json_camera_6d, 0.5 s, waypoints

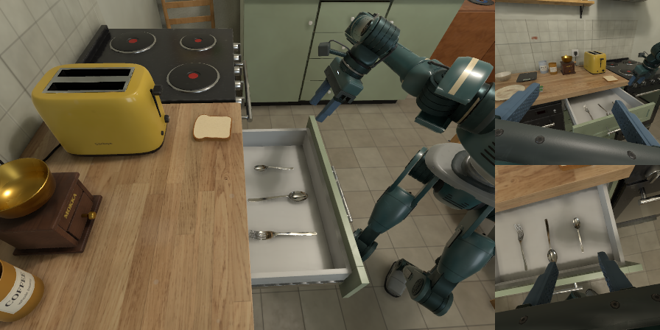R 189 -151 687, -44 59 68, -6 -77 63, 61. L 514 77 272, -96 -17 22, 28 -56 78, 110. Camera 697, 2 -63 -78
{"right": {"position": [0.189, -0.151, 0.687], "rotation": [-0.897, -0.237, -0.373, -0.058, -0.774, 0.630], "gripper": 0.061}, "left": {"position": [0.514, 0.077, 0.272], "rotation": [0.005, -0.813, -0.582, 0.280, -0.558, 0.781], "gripper": 0.110}}

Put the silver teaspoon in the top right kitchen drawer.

{"done": true}
